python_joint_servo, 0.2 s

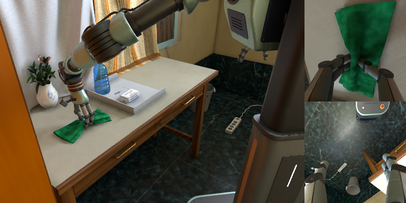R joints 27 0 87 0 -114 -90, 544 -237 161, 0 0 -100, 0 100 0, 126, tips 0 -75 146, 12 74 147, -12 74 147. L joints -17 62 62 76 -72 -166, 250 647 22, -14 -13 -98, 71 68 -19, 12, tips 0 14 144, 12 -14 146, -12 -15 146. Torso joints 775. Camera -599 475 588, 86 -12 -50, -13 -99 0
right.servo_j([0.473, 0.000, 1.524, -0.001, -1.997, -1.572])
right.gripper.move(0.126)
right.move_thumb(0.000, -0.075, 0.146)
right.move_index(0.012, 0.074, 0.147)
right.move_middle(-0.012, 0.074, 0.147)
left.servo_j([-0.299, 1.078, 1.074, 1.324, -1.260, -2.896])
left.gripper.move(0.012)
left.move_thumb(0.000, 0.014, 0.144)
left.move_index(0.012, -0.014, 0.146)
left.move_middle(-0.012, -0.015, 0.146)
torso.move(0.775)

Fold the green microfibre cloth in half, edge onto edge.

left.servo_j([-0.289, 1.075, 1.065, 1.320, -1.279, -2.902])
left.gripper.move(0.027)
left.move_thumb(0.000, 0.023, 0.145)
left.move_index(0.012, -0.022, 0.146)
left.move_middle(-0.012, -0.023, 0.146)
